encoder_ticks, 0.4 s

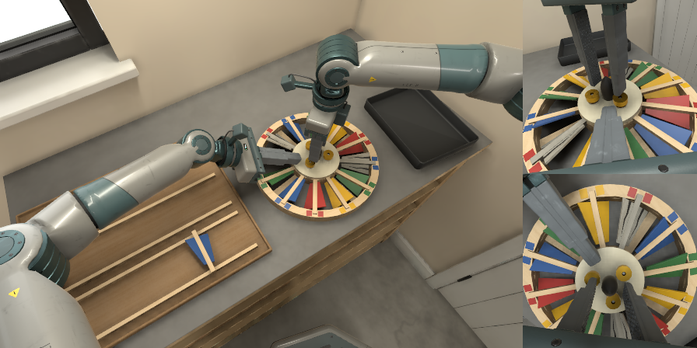R joints 90 28 -90 95 -90 90 -161, 629 -110 934, 0 0 -100, 75 -66 0, 42. L joints 81 32 -98 91 135 -33 114, 632 -52 914, -2 -87 -50, -100 3 0, 0. Torso joints 675. Base. Camera 248 128 1549, 49 -12 -86, -28 -96 -3
3075,2361,1028,3128,1027,3076,215,42,2966,2415,933,3088,3589,1669,3349,0,675,0,0,2048

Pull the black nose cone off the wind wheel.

3072,2362,1027,3129,1023,3073,215,42,2963,2414,933,3085,3588,1669,3348,0,675,0,0,2048
